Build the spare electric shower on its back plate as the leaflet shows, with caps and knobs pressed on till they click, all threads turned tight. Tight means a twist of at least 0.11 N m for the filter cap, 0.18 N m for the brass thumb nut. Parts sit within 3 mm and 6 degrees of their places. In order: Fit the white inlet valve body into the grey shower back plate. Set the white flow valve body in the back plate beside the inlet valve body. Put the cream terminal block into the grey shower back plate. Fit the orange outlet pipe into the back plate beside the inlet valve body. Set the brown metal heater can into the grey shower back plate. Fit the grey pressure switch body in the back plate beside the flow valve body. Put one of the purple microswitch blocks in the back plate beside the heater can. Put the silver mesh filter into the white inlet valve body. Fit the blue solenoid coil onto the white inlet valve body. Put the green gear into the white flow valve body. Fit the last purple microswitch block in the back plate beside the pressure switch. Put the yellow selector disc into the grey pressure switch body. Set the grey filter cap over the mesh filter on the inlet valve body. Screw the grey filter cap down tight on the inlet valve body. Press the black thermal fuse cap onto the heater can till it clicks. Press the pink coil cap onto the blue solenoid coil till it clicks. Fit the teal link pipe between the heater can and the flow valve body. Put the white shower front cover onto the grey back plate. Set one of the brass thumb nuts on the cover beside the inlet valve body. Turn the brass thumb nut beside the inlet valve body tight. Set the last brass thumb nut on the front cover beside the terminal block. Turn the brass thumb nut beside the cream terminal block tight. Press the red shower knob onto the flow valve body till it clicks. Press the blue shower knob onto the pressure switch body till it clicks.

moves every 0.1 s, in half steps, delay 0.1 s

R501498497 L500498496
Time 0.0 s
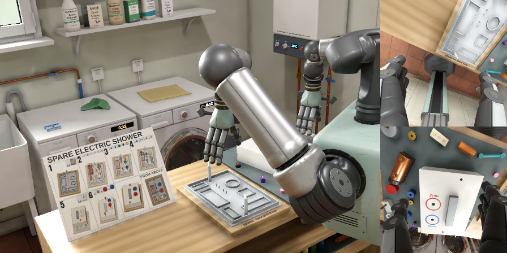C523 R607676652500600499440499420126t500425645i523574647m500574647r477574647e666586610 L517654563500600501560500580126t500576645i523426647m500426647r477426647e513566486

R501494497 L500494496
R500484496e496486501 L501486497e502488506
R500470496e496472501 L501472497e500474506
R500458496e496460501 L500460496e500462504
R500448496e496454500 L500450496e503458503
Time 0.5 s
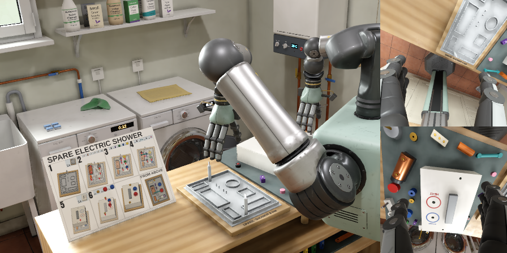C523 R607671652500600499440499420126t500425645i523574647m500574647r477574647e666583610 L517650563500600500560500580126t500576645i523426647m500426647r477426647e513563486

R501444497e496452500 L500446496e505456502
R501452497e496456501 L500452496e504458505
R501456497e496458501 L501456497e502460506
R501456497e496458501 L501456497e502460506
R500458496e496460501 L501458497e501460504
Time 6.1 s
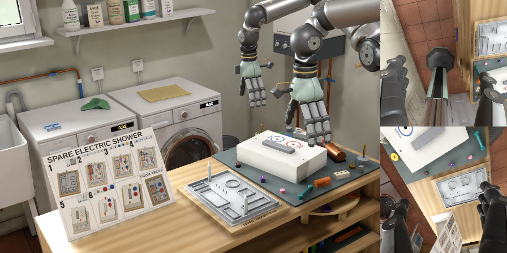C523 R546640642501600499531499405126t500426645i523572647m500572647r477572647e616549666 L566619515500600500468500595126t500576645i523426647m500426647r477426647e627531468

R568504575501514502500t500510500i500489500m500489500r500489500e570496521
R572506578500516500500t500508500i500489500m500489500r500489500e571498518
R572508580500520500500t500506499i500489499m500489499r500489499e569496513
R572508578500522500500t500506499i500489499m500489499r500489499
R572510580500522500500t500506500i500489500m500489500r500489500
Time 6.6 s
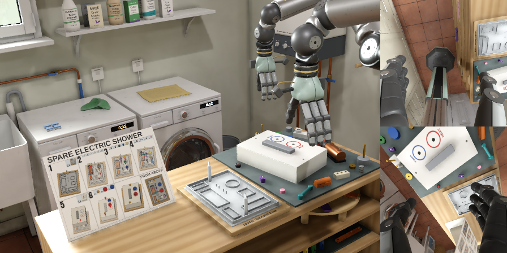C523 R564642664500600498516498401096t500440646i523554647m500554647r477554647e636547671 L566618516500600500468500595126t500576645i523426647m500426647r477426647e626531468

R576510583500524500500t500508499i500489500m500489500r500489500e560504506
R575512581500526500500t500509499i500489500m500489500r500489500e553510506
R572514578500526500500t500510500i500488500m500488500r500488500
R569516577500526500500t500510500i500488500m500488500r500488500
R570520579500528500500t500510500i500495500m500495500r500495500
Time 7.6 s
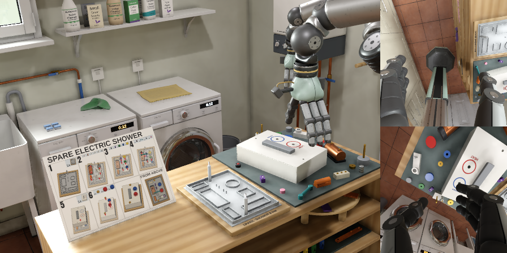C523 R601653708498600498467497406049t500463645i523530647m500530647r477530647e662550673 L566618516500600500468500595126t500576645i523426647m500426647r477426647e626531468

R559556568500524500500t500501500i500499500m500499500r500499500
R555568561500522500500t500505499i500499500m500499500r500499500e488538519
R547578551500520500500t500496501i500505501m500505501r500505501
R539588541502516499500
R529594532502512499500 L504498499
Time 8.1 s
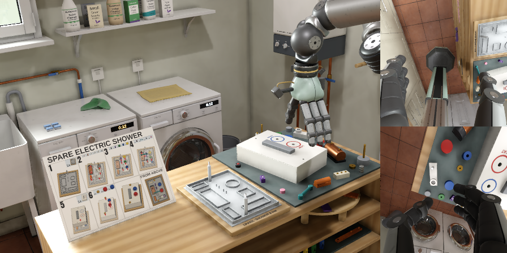C523 R615668725498600497449496414037t500472644i523526646m500526646r477526646e661560677 L566618516500600500468500595126t500576645i523426647m500426647r477426647e626531468

R521596522502508499500
R514594514500506500500
R509580507
R505566502502502499500
R504546499
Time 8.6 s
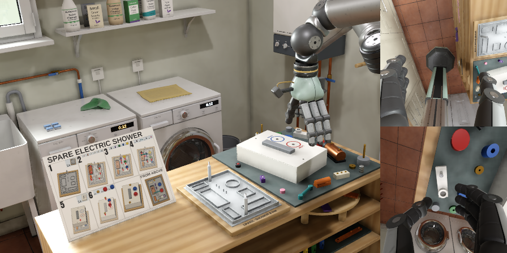C523 R620694732498600496442496419041t500470645i523529647m500529647r477529647e655576683 L566618516499600500468500595126t500576645i523426647m500426647r477426647e626531468

R504530499
R504514499
hold
hold
R503498497
R501500497
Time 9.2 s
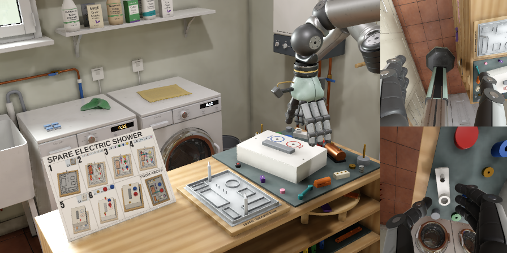C523 R620704733499600497441497419041t500470645i523529647m500529647r477529647e652581684 L566618516500600500468500595126t500576645i523426647m500426647r477426647e627531468

R499512498501500502500
R499524498499500503500
R500540500
R502550499
R501548497
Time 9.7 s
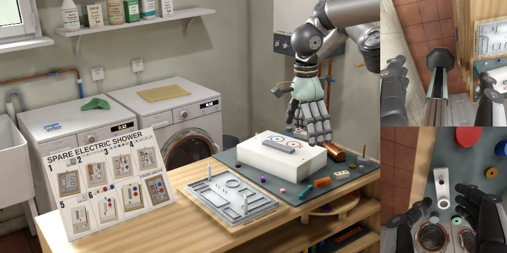C523 R620710733498600496441496419041t500470645i523529647m500529647r477529647e650585684 L566618516500600500468500595126t500576645i523426647m500426647r477426647e626531468

R502538499
R502528499
R503520497t500501500i500498500m500498500r500498500
Rt500504500i500495500m500495500r500495500
R504500499t500508500i500491500m500491500r500491500
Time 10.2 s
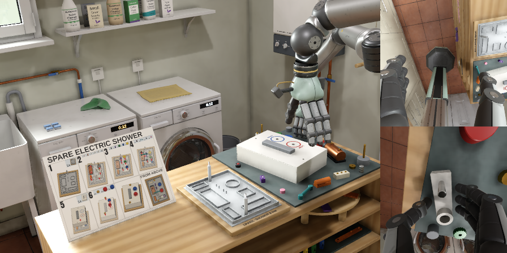C523 R620720733498600496441496419041t500470645i523529647m500529647r477529647e646592685 L566618516500600500468500595126t500576645i523426647m500426647r477426647e627531468

Rt500510500i500495500m500495500r500495500
Rt500504500i500495500m500495500r500495500
Ri500498499m500498499r500498499
Rt500509497i500494498m500494498r500494498
Rt500518493i500490497m500490497r500490497
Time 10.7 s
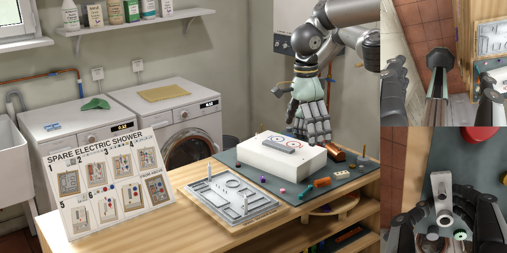C523 R620721733498600497441496419029t500475645i523522647m500522647r477522647e646593685 L566618516500600500468500595126t500576645i523426647m500426647r477426647e627531468

R504494499t500521492i500490497m500490497r500490497
R503474497i500489497m500489497r500489497
R502448495
R498420484500496500500e533446496
R487406466501492502500e542438493
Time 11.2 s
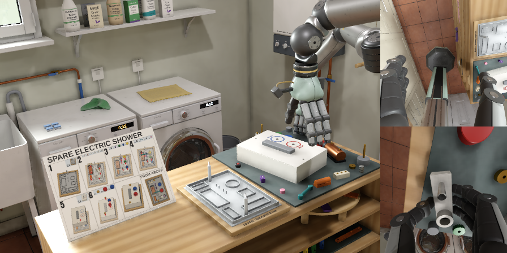C523 R620715732498600497441496419026t500477644i523521646m500521646r477521646e648588685 L566618516500600500468500595126t500576645i523426647m500426647r477426647e627531468

R471410440501486502500
R458428415500480500500
R448456400500478500500
R443480393500476500500
R444492391497474499500
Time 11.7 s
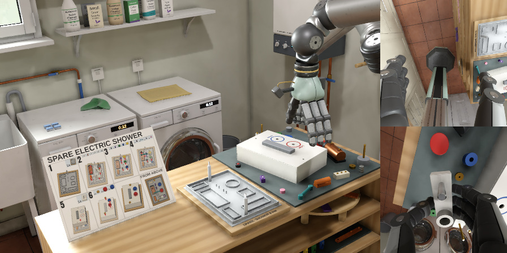C523 R611695714497600498454497411026t500477644i523521646m500521646r477521646e658572682 L566618516499600500468500595126t500576645i523426647m500426647r477426647e626531468

R443494387498474501500e482504503
R446492388500474500500e476512505
R446492388500474500500
R444492384500474500500
R442494385500474500500
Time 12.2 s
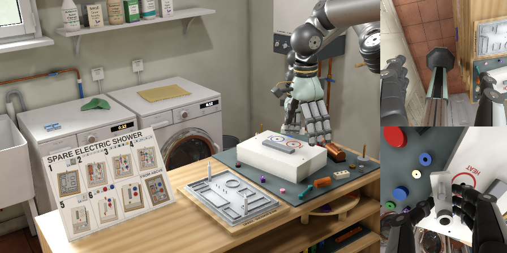C523 R595694685499600497476497403026t500477644i523521646m500521646r477521646e653572682 L566618516500600500468500595126t500576645i523426647m500426647r477426647e626531468

R441494387498474501500
R444494391498474501500
R446492388498474501500
R445492386500474500500
R443492387500474500500
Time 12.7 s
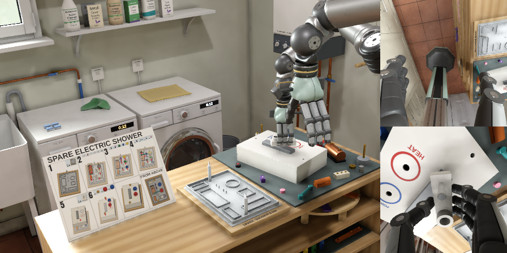C523 R579693654499600496501496400026t500477644i523521646m500521646r477521646e636580683 L566618516500600500468500595126t500576645i523426647m500426647r477426647e626531468

R444492389500474500500
R443492387500474500500
R443492387500474500500
R443494387501474502500
R444494384499474503500e396552434
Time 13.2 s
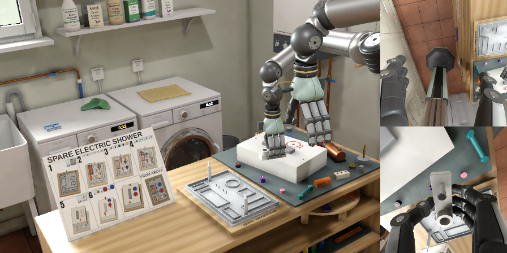C523 R563691624501600496525496403026t500477644i523521646m500521646r477521646e610596676 L566618516499600500468500595126t500576645i523426647m500426647r477426647e627531468

R446496388500476500500e397528425
R446502388500476500500e399504418
R451526397500476500500e408492415
R456550412501478502500e424496417
R470566441501486502500e447510432
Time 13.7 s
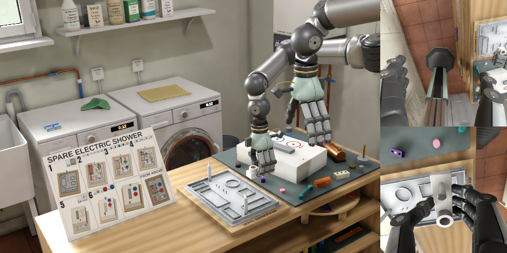C523 R548694594502600496547496412026t500477644i523521646m500521646r477521646e584602656 L566618516499600500468500595126t500576645i523426647m500426647r477426647e627531468

R486568469499494503500
R498560488498496501500
R501544497
R504522499
hold
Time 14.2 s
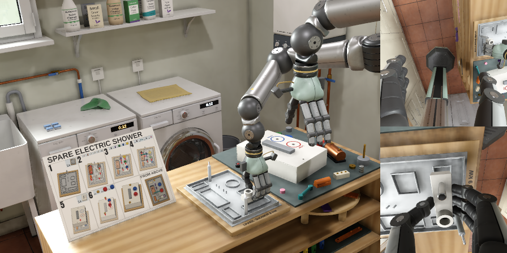C523 R543710585502600496554496416026t500477644i523521646m500521646r477521646e576607645 L566618516499600500468500595126t500576645i523426647m500426647r477426647e627531468

hold
R502498499
hold
R504502500502502499500
R507508497
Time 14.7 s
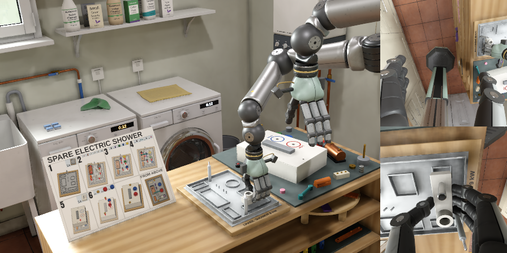C523 R543711585502600496554496416026t500477644i523521646m500521646r477521646e576608645 L566618516500600500468500595126t500576645i523426647m500426647r477426647e627531468

R507514497
R504516499
R502512499
R504510499
R504506499
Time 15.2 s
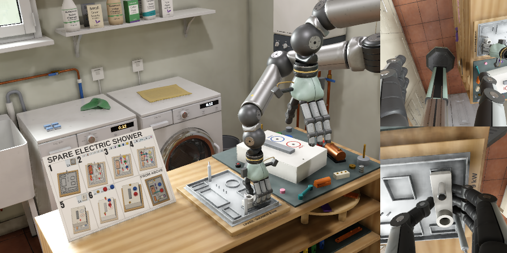C523 R544715584502600497553496415026t500477644i523521646m500521646r477521646e575610643 L566618516500600500468500595126t500576645i523426647m500426647r477426647e627531468

R502504499
R502500499
hold
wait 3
R506496498
hold
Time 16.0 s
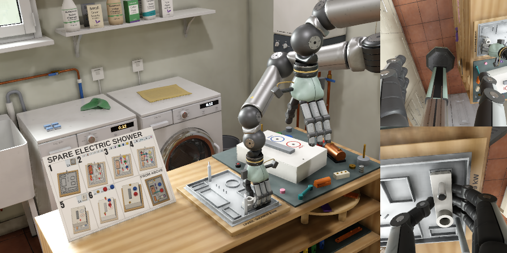C523 R544717584502600497553496415026t500477644i523521646m500521646r477521646e575610643 L566618516500600500468500595126t500576645i523426647m500426647r477426647e627531468

R504496499
hold
R502496499499500498500
hold
R502500499
R502504499501500497500t500515495i500492498m500492498r500492498
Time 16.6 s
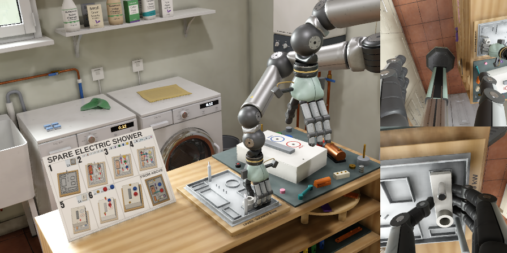C523 R544716584503600496553495415026t500477644i523521646m500521646r477521646e576610643 L566618516500600500468500595126t500576645i523426647m500426647r477426647e627531468

Rt500505498i500497499m500497499r500497499
Rt500499500i500501500m500501500r500501500
hold
Ri500501500m500501500r500501500
Rt500499500i500501500m500501500r500501500
Rt500497500i500503500m500503500r500503500
Rt500495500i500505500m500505500r500506500
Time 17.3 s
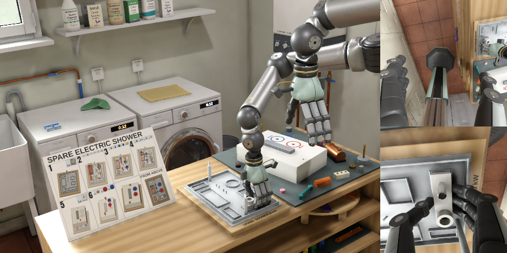C523 R544717584504600497553495415030t500475645i523523647m500523647r477523646e575611642 L566618516500600500468500595126t500576645i523426647m500426647r477426647e627531468

Rt500495500m500505500r500505500
Rt500497500
R504494499i500502500
R502476499
R503452501
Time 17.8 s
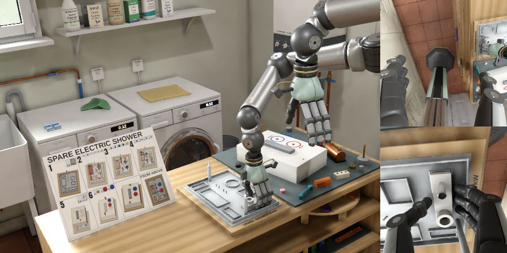C523 R544717584504600497553495415040t500470645i523528647m500528647r477528647e575611642 L566618516500600500468500595126t500576645i523426647m500426647r477426647e627531468

R506428515500506500500
R509420537500512500500t500498500i500502500m500502500r500502500
R515434574500520500500t500495500i500506500m500506500r500506500e540462562
R520458606502530499500t500491500i500509500m500509500r500509500e558466575
R522478618502534499500t500489500i500511500m500511500r500511500
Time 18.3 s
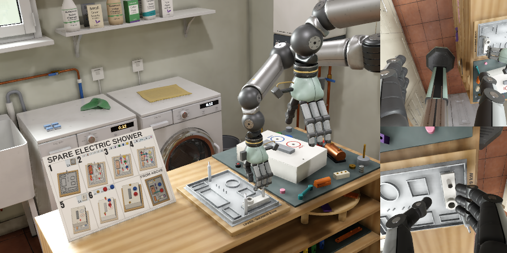C523 R545702590503600497548495412042t500469645i523529647m500529647r477529647e581602653 L566618516500600500468500595126t500576645i523426647m500426647r477426647e627531468

R524488621502534499500t500488500i500512500m500512500r500512500
R523492619503536501500t500490500
R523492619503536501500
R525492619502534499500
R526492621502534499500
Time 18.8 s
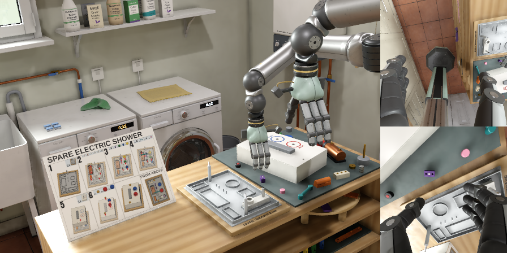C523 R550697623502600497517497402070t500456645i523543647m500543647r477543647e601598671 L566618516500600500468500595126t500576645i523426647m500426647r477426647e627531468

R524492621503536501500
R522492622501536502500
R523492619501534502500
R524492621503534501500
R522492618503534501500
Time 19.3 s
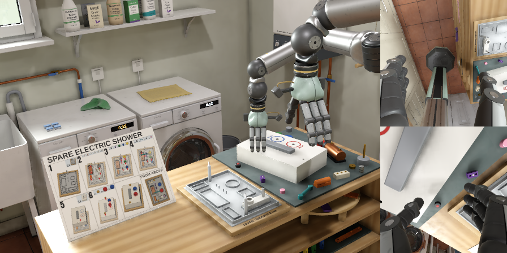C523 R556695660501600497481497402073t500454645i523544647m500544647r477544647e620593680 L566618516500600500468500595126t500576645i523426647m500426647r477426647e627531468

R522492618500534500500
R522492618500534500500e521500505 Le498500505
R523492619503536501500e512504504
R523492619503536501500e501504502
R525494619501534502500
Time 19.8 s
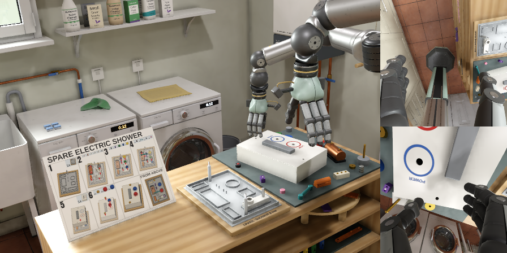C523 R561694693500600498450498413073t500454645i523544647m500544647r477544647e628592683 L566618516500600500468500595126t500576645i523426647m500426647r477426647e627531468

R523506613501532502500
R519522604503530501500
R515540580502524499500
R509552554502516499500
R506550528503508501500
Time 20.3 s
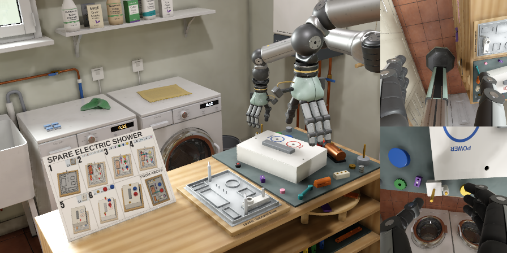C523 R566699722499600498428497431073t500454645i523544647m500544647r477544647e620594680 L566618516499600500468500595126t500576645i523426647m500426647r477426647e627531468

R505536507
R506518498
R506504498
hold
hold
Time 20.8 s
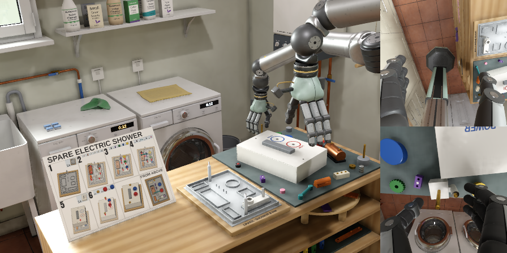C523 R567708726498600499425498434073t500454645i523545647m500544647r477544647e615598678 L566618516499600500468500595126t500576645i523426647m500426647r477426647e627531468

hold
hold
R501496497
hold
hold
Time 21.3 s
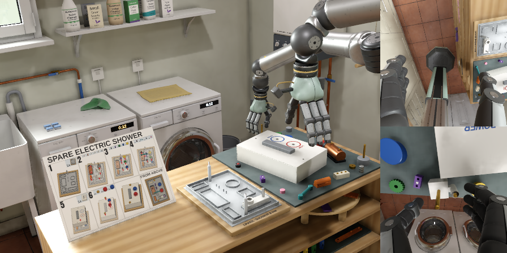C523 R566708726498600499425498434073t500454645i523545647m500544647r477544647e615598678 L566618516500600500468500595126t500576645i523426647m500426647r477426647e627531468

hold
R503518497
R505538496498498501500
R505542496
R504536499
R504528499
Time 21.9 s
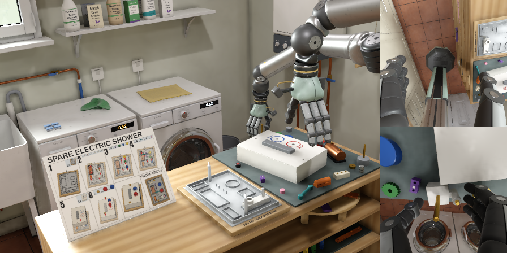C523 R567713725498600498426497433073t500454645i523545647m500544647r477544647e612601677 L566618516499600500468500595126t500576645i523426647m500426647r477426647e627531468

R504518499t500502500i500498500m500498500r500498500
R504506499t500506500i500495500m500495500r500495500
Rt500509500i500491500m500491500r500491500
R503498497t500505500i500495500m500495500r500495500
Rt500505500i500495500m500495500r500495500
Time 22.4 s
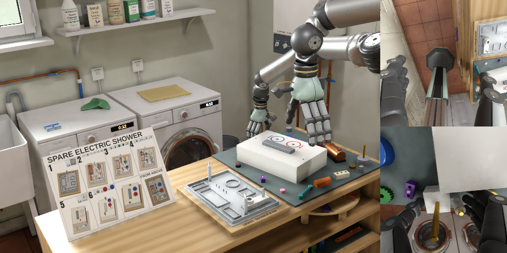C523 R567720725498600498426497433065t500458645i523540647m500540647r477540647e610603676 L566618516499600500468500595126t500576645i523426647m500426647r477426647e627531468

Ri500499500m500498500r500499500
Rt500512498i500495499m500494499r500495499
Rt500520497i500491499m500489499r500491499
R504492499t500522495i500490498m500487498r500490498
R504472499t500521495i500490498m500481497r500490498
R503448497t500517496i500493499r500493499
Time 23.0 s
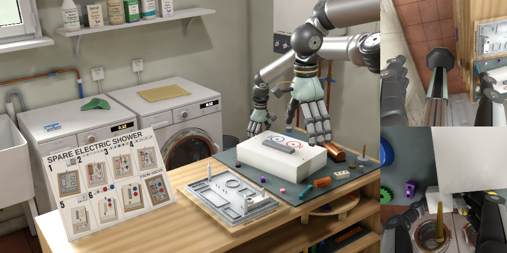C523 R567719725498600498426497433058t500466644i523530646m500542647r477530646e610603676 L566618516500600500468500595126t500576645i523426647m500426647r477426647e627531468

R502420489t500510498i500498500m500482498r500498500
R499400475500502500500t500508499i500501501m500484499r500501501
R494398449t500505500i500504501m500485499r500504501
R486410422499502498500t500503500i500504501m500487499r500504501
R478444401499504498500t500502500i500504501m500488499r500504501e531494508
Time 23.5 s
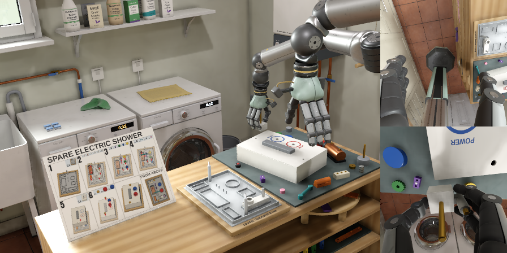C523 R565699720498600498425497434059t500466644i523526645m500543647r477526645e622594681 L566618516500600500468500595126t500576645i523426647m500426647r477426647e627531468

R470474385500506500500t500502500i500503501r500503501
R468494380t500502500m500490500r500503501
R469504375497504499500i500502500m500491499
R471508376497506499500t500505499i500500499m500488499r500500499
R472508378500506500500t500509498i500498499m500487498r500498499
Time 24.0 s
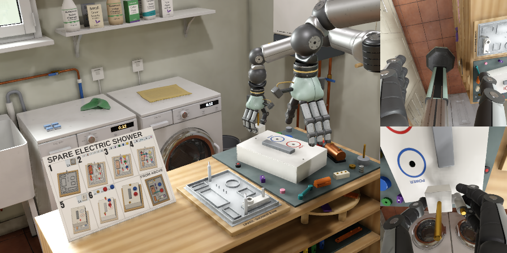C523 R557692690498600498423498437060t500463645i523531647m500540647r477531647e627592682 L566618516500600500468500595126t500576645i523426647m500426647r477426647e627531468

R471506376500504500500t500512497i500496499m500486498r500496499
R471506376498504501500t500515497i500496500m500485498r500496500
R471506381498506501500t500513498
R469506377498506501500t500510499i500500501m500488499r500499500
R469508377t500506499i500502500m500489499r500502500
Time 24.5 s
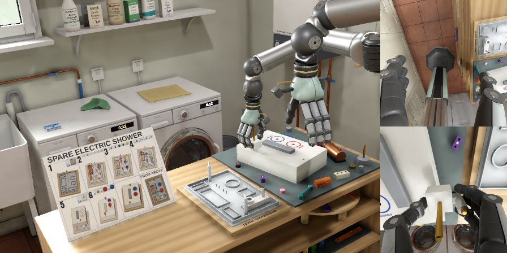C523 R549694657499600498419498441058t500464645i523527646m500541647r477527646e615595679 L566618516500600500468500595126t500576645i523426647m500426647r477426647e627531468

R469508375500504500500t500505499i500503500m500489499r500503500e421510459
R470506379500506500500t500504499i500503500m500490499r500504500e420508451
R469506381t500503500e420508445
R473518382498504501500t500504500
R473526393499506503500t500507499i500499500m500487498r500499500
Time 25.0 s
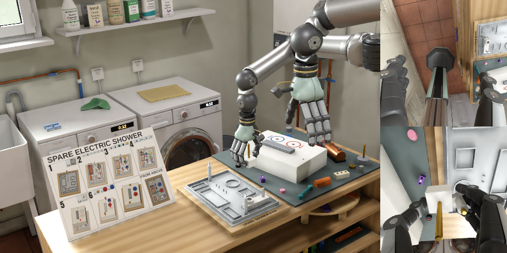C523 R540698624499600498417498444059t500463645i523530646m500541647r477530646e595598667 L566618516499600500468500595126t500576645i523426647m500426647r477426647e627531468

R481542415500504500500t500512498i500497500m500485498r500496500
R488552438t500516497i500495500m500484498r500494500
R495550470t500515497i500496499r500496499
R500540489t500511498i500499500m500487499r500499500
R504520499t500507499i500502500m500488499r500502500
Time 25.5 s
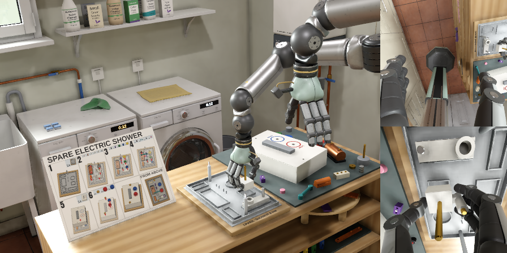C523 R535710603499600498415498447058t500465645i523526646m500540647r477526646e581604653 L566618516500600500468500595126t500576645i523426647m500426647r477426647e627531468

Rt500505500i500504501m500489499r500504501
Rt500504500i500504501m500490499r500504501
Rt500503500r500504501
R502496499501502502500t500503499i500503500m500491499
R505496502
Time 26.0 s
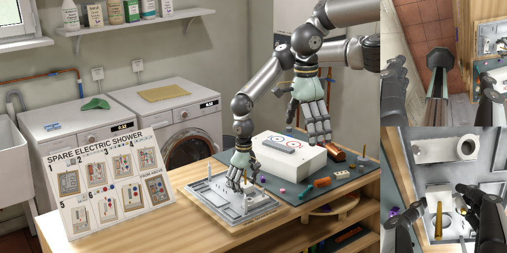C523 R535713603499600498416498447059t500463645i523530647m500541647r477530646e581605652 L566618516499600500468500595126t500576645i523426647m500426647r477426647e627531468

R507498506499502503500t500504499i500501500m500491499
R506500504499502503500t500508499i500499500m500488499r500499500
R504502500t500513498i500496499m500486498r500496499
R504504499t500517497i500494499m500484498r500494499
R504506499t500516497
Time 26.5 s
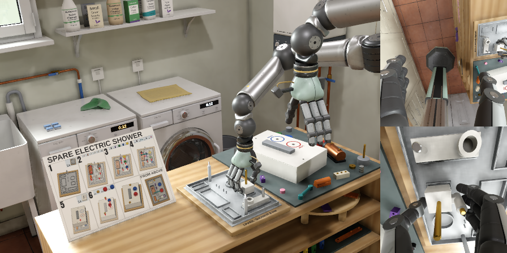C523 R536713604497600498415496448059t500463645i523531647m500539647r477531647e582606654 L566618516500600500468500595126t500576645i523426647m500426647r477426647e627531468

R503506497t500511498i500499500m500487498r500499500
R502504499t500506499i500502500m500488498r500502500
R502500499t500505499i500504500m500489498r500504500
Rt500503500m500490499
Ri500503500r500503500
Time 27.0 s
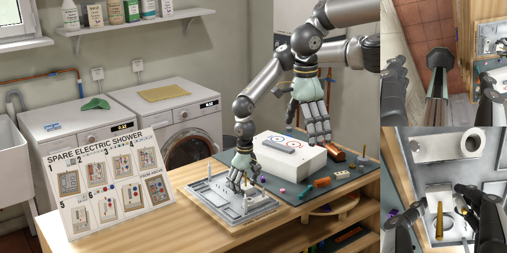C523 R536715604497600498415497448059t500464645i523528646m500541647r477528646e582606653 L566618516500600500468500595126t500576645i523426647m500426647r477426647e627531468

Rt500503500i500502501
Rt500506499i500500501m500488498r500500501
R504500499t500510498i500498500m500486498r500498500
R504504499499500498500m500489499r500497500
Rt500503500i500500499m500497500r500499500
Rt500499500i500502500m500501500r500502500
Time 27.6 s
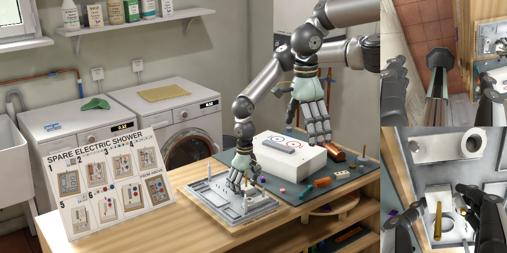C523 R536716604498600497415497448059t500464645i523529646m500540647r477529646e582607653 L566618516500600500468500595126t500576645i523426647m500426647r477426647e627531468

Rt500498500i500503500
Rt500498500m500501500r500503500
Rt500498500i500503500r500503500
Rt500496500i500504500m500503500r500504500
Rt500493500i500509501m500506500r500509500
R502498499t500493500i500511501m500507500r500512500
Rm500505500
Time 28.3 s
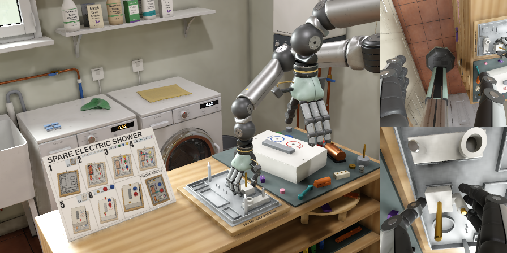C523 R536716604498600497415497448070t500458645i523537646m500546647r477536646e582607653 L566618516500600500468500595126t500576645i523426647m500426647r477426647e627531468

Rm500501500
Ri500503500m500499500
R504494499m500498500
R504474499m500497500
R502450499m500497500
